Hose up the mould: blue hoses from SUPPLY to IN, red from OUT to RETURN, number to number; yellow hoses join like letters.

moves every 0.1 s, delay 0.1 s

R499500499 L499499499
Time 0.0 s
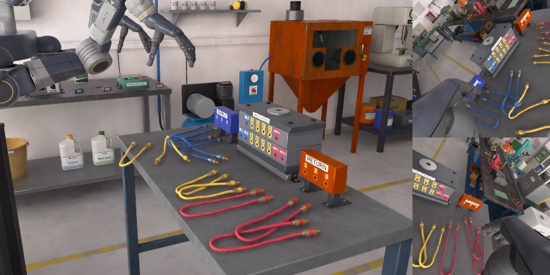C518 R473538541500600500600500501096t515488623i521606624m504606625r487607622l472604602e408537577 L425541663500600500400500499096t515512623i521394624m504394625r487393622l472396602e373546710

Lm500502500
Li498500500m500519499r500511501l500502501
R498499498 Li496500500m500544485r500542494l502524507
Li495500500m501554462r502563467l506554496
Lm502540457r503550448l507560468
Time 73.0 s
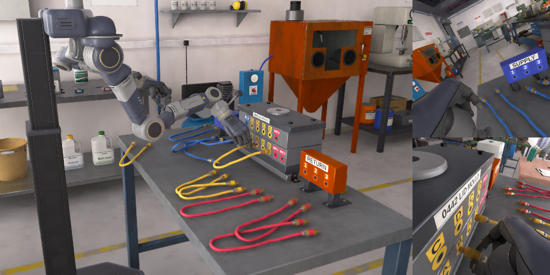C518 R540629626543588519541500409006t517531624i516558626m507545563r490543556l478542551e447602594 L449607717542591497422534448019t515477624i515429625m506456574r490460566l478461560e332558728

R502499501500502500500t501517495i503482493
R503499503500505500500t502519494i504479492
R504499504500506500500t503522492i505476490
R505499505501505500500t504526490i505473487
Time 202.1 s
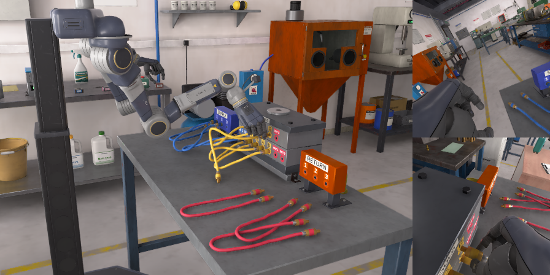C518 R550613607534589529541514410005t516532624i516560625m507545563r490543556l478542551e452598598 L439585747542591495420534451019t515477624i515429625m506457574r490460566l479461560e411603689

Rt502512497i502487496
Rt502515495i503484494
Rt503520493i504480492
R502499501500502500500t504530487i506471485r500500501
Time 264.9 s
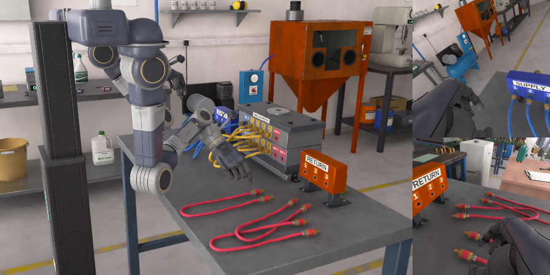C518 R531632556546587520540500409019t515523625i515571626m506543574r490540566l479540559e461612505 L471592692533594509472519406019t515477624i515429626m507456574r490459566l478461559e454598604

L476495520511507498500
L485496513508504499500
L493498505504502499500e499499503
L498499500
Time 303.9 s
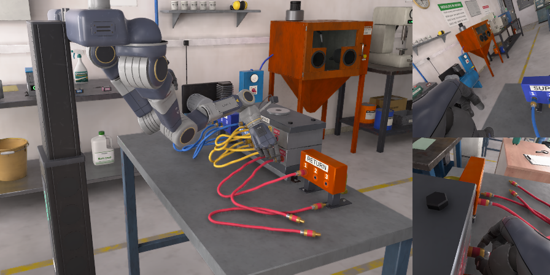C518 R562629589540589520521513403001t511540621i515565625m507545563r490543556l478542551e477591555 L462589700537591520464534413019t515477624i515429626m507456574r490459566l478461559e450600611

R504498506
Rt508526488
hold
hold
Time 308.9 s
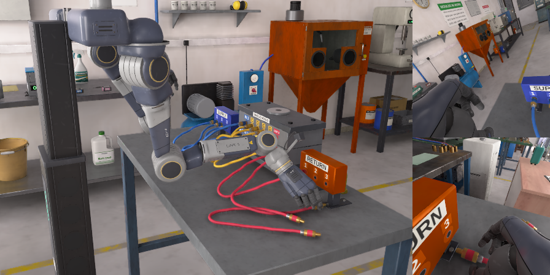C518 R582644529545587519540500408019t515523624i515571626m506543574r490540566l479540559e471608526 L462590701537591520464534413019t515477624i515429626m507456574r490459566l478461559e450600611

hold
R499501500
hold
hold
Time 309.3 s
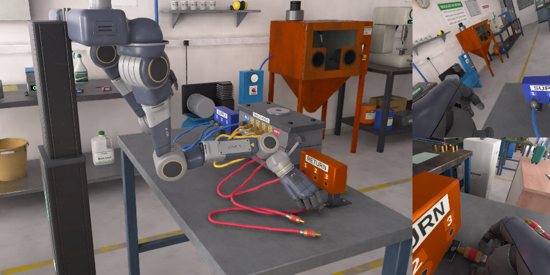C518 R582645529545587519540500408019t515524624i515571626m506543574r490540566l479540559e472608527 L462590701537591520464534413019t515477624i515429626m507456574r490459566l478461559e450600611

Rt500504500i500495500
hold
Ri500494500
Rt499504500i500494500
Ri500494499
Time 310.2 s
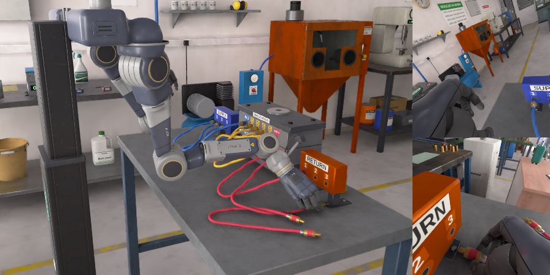C518 R582645530545587520540500408007t516530624i515560626m506544574r490540566l479540559e472608527 L462590701537591520464534413019t515477624i515429626m507456574r490459566l478461559e450600611

Rt500508498i501491497m500500499r500500499
Rt501517494i503483493m500500497r500500497l500500498
Rt501524491i504477490
R498499498m500500497r500500497l501500497
R496497497i502477490m500500497r500500497
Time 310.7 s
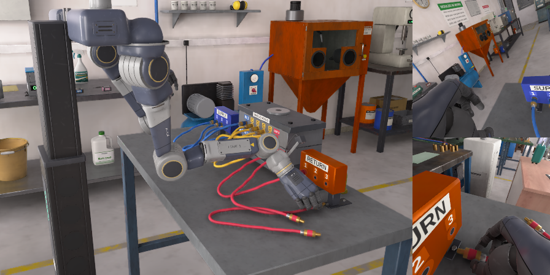C518 R582646530545587520540500408004t516532624i521558625m506544572r490540563l479540557e472608527 L462590701537591520464534413019t515477624i515429626m507456574r490459566l478461559e450600611

R493491496t503522492m500500497r500500497l501501498
R492484496t507519494i498481492m500500497r500500497l500500498
R493477497t507512497i502488496m500500497r500500497l500500498
R495471500501500500500t505511497i500489496m500500497l500500498
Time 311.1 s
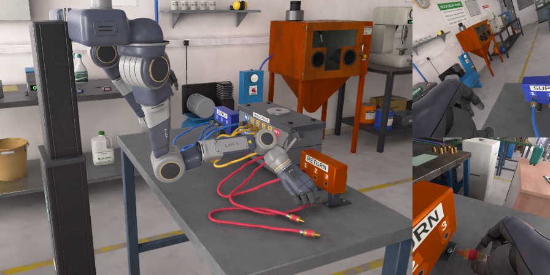C518 R580641528545587519540500408004t515532624i520558625m506544568r490540560l479540554e470609525 L462590701537591520464534413019t515477624i515429626m507456574r490459566l478461559e450600611

R495466504502500501500t503514496i498486495m500500497r500501498l500501498
R493462509503500502500t502517494i501484494m500500497l500501498
R488466514504499503500t502519493i503482493m500501498
R484477520506499504500t502521492i504480491m500501498r499501499l500501499
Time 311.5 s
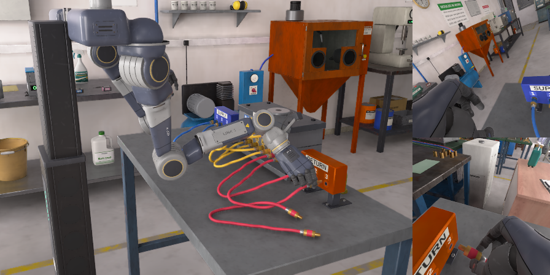C518 R577625531543587523540504408005t517532624i516559625m506544564r491541557l479541552e471608528 L462590701537591520464534413019t515477624i515429626m507456574r490459566l478461559e450600611

R485491521506499504500t501523491i504478490
R492505518505500503500r499501499
R499514512503500502500i501477490r500502499
R505517507t504522492i500477489
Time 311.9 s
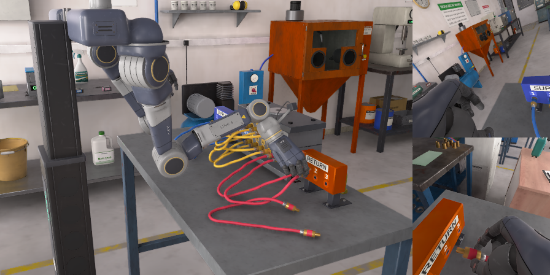C518 R572624540538587530540513409004t516533624i521559626m506545563r490542556l478542551e471607530 L462590701537591520464534413019t515477624i515429626m507456574r490459566l478461559e450600611

R507514503
R506509501
R503505500i504478490
hold
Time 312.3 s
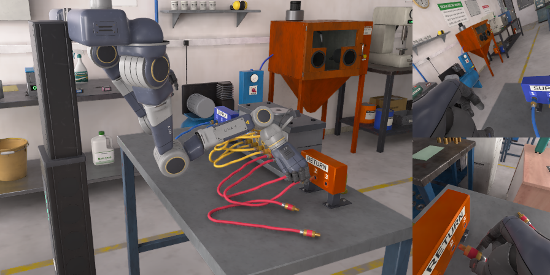C518 R575630542538587530540514410005t518532624i516558625m506545562r490543556l478542551e472607531 L462590701537591520464534413019t515477624i515429626m507456574r490459566l478461559e450600611

hold
hold
hold
hold
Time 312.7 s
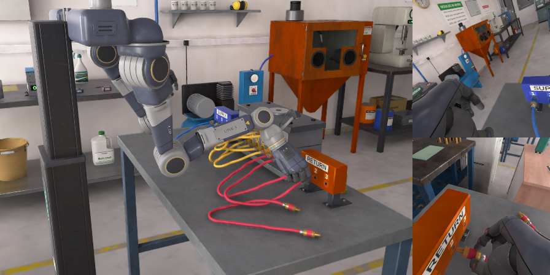C518 R575630542538587530540514410005t517532624i521558625m506545562r490543556l478542551e472607531 L462590701537591520464534413019t515477624i515429626m507456574r490459566l478461559e450600611

Ri499477489
hold
R501499500500500502500
R502499500499500504500
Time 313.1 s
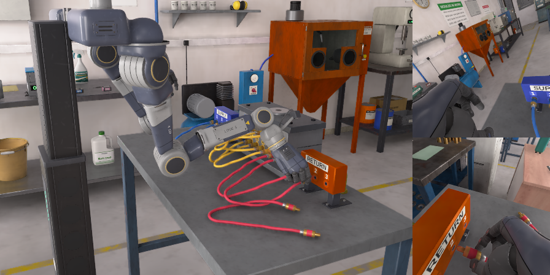C518 R575630542538588530540514410005t517532624i518558625m506545562r490543556l478542551e472607531 L462590701537591520464534413019t515477624i515429626m507456574r490459566l478461559e450600611

R502499500498500504500
R501498500498500504500
hold
hold
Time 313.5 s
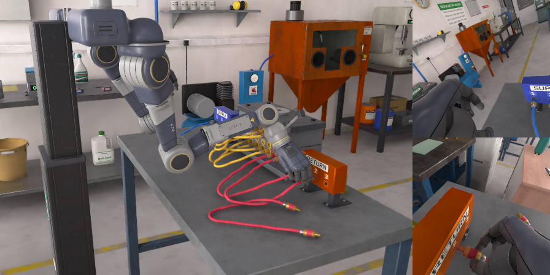C518 R576630542532590528539514409005t517532624i518558625m506545562r490543556l478542551e476605534 L462590701537591520464534413019t515477624i515429626m507456574r490459566l478461559e450600611

Rt504523491i502478490
hold
hold
hold
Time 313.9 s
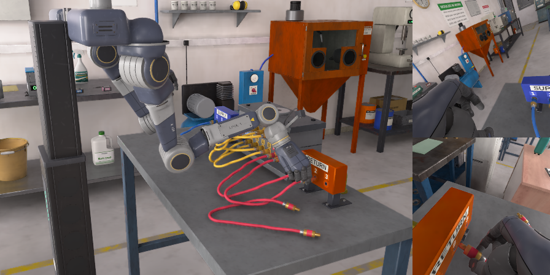C518 R576629542532590528539514409005t519532624i516558625m506545562r490543556l478542551e476605534 L462590701537591520464534413019t515477624i515429626m507456574r490459566l478461559e450600611

hold
hold
R499500500500497500500t500523492
R499500502500494500500
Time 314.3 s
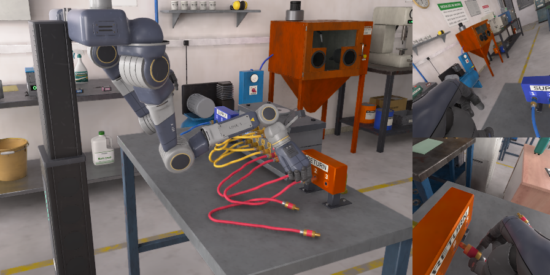C518 R576630542532590528540514409004t520532624i516558625m506545562r490543556l478542551e476605534 L462590701537591520464534413019t515477624i515429626m507456574r490459566l478461559e450600611

R499499502500493500500
R499499501500493500500
R499499500500495500500
hold
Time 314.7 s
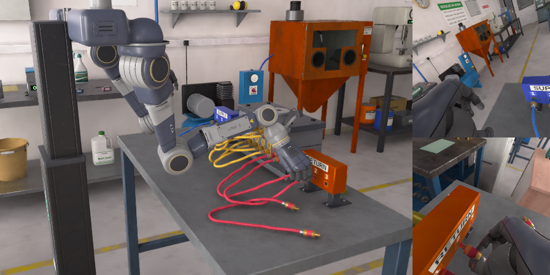C518 R576630544529590531549514414005t519532624i516558625m506545562r490543556l478542551e475606532 L462590701537591520464534413019t515477624i515429626m507456574r490459566l478461559e450600611

Rt499523491
hold
hold
R500500499
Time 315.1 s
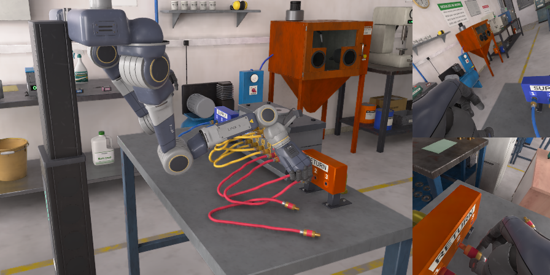C518 R576630544529590532550514414005t518532624i516558625m506545562r490543556l478542551e475606532 L462590701537591520464534413019t515477624i515429626m507456574r490459566l478461559e450600611

R501500499
R503499500
R505499501
hold
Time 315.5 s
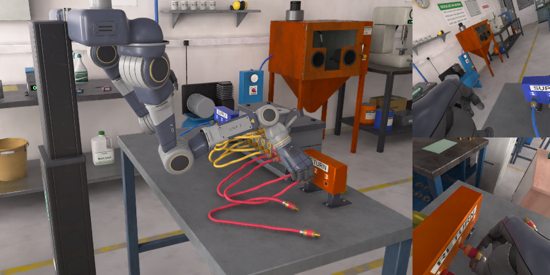C518 R577630544529590531550514414004t518532624i516559625m506545562r490543556l478542551e475605533 L462590701537591520464534413019t515477624i515429626m507456574r490459566l478461559e450600611

R501499500
hold
hold
hold
R502497502500502500500t501531486i506469484
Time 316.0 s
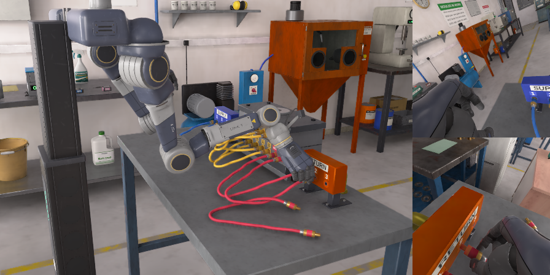C518 R578630544529591531550514414004t517532624i516559625m506545562r490543556l478542551e476605533 L462590701537591520464534413019t515477624i515429626m507456574r490459566l478461559e450600611

R504496503500505500500t502533484i507467482
R505496504500506500500
R505497506500505500500
R506497507500504500500
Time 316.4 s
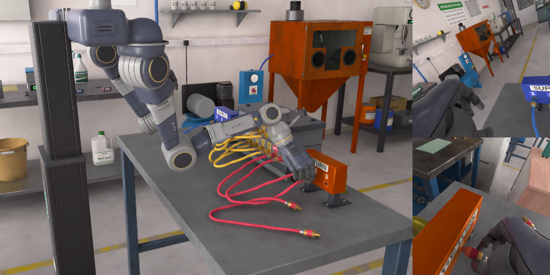C518 R578629544530591529544514411004t515533624i516559625m506545562r490543556l478542551e478604535 L462590700537591520464534413019t515477624i515429626m507456574r490459566l478461559e450600611

R505497507500505500500
R506497508500505500500
R507497509500504500500
R507496509501502499500
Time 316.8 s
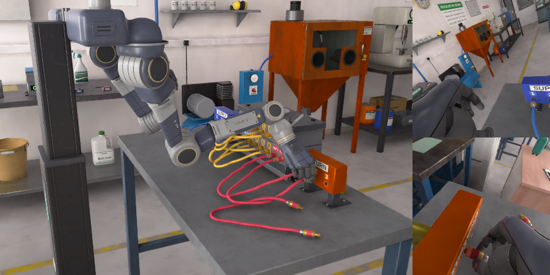C518 R580629545530592525536514408003t513534623i516560625m506545562r490543556l478542551e481601538 L462590700537591520464534413019t515477624i515429626m507456574r490459566l478461559e450600611

R506495508
R506497507501500498500
R507499506
R505500507
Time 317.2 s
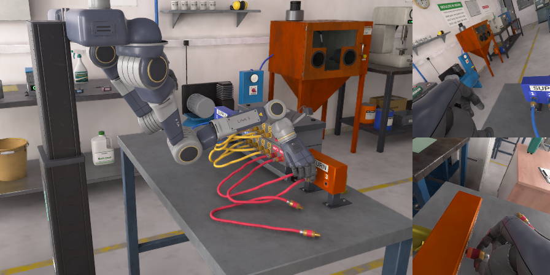C518 R580629545531592524532514406002t512535623i515561626m506545562r490543556l478542551e482600540 L462590700537591520464534413019t515477624i515429626m507456574r490459566l478461559e450600611

R503500508501499499500
R503499510
R503497510501499499500
R504497509501499499500
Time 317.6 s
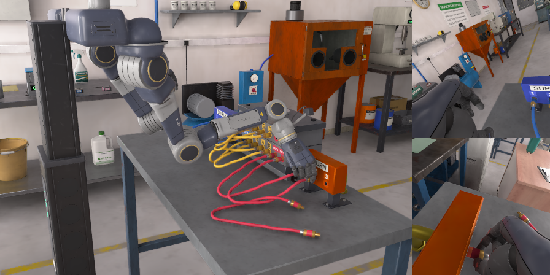C518 R581629546531592524531514406002t512536622i515562626m506545562r490543556l478542551e483600540 L462589700537591520464534413019t515477624i515429626m507456574r490459566l478461559e450600611

R504498507
R504498507
hold
hold
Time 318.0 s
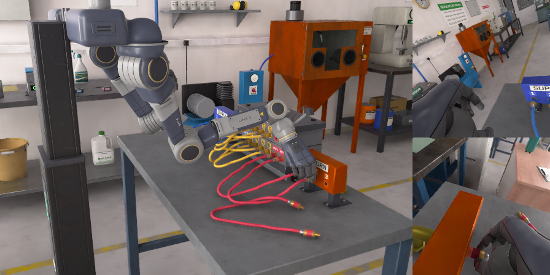C518 R581629546531592524531514406002t512536622i515562626m506545562r490543556l478542551e483600540 L462590700537591520464534413019t515477624i515429626m507456574r490459566l478461559e450600611

R502498504501496499500
R500499501501493499500
R498499499501492499500e492505496
R497499497501492499500
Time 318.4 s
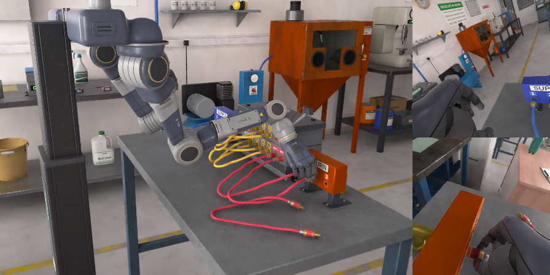C518 R581629546530592525535514407002t513536623i515561626m506545562r490543556l478542551e482601539 L462590701537591520464534413019t515477624i515429626m507456574r490459566l478461559e450600611

hold
Rt503531485
hold
hold
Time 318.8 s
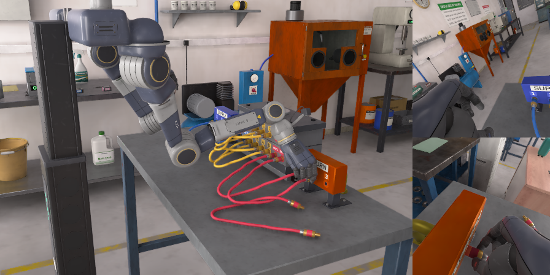C518 R580629545529591528541514410003t515535623i515561626m506545562r490543556l478542551e480602538 L462590701537591520465534413019t515477624i515429626m507456574r490459566l478461559e450600612

R498499499t501524490i505472487
Rt500509497i501490497
Rt500499500i500501500
Rt500498500i499502500
Rt500497500i500503500
Rt500497500i500503500
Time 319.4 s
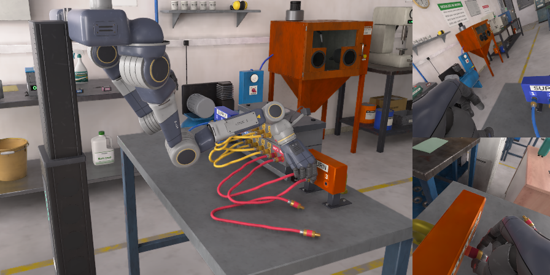C518 R580629545529591528541514410006t515533623i515563626m506545562r490543556l478542551e480602538 L462590701537591520464534413019t515477624i515429626m507456574r490459566l478461559e450600611

Rt500492500i500508499m500499505r500498504l501498502
Rt500492501i500506500m500499504r500499503l501497503
Rm500499509r500498507l500498505
Rm500500506r500500504
